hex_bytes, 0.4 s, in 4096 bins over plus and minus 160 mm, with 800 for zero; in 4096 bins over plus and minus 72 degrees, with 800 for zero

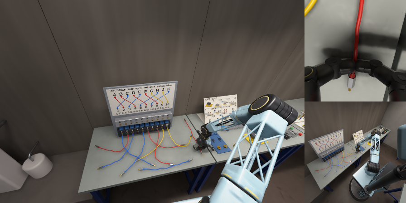R 440 995 640, 1 100 1, 98 -2 19, 0, tips 0 -11 157, 30 110 167, 0 7 159, -30 112 167. Base. Head -9 36. Camera 1003, 0 58 81, 100 0 0

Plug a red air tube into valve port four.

8038096AA800800800FFF8008008008007A083880080080080079084A800800800800800
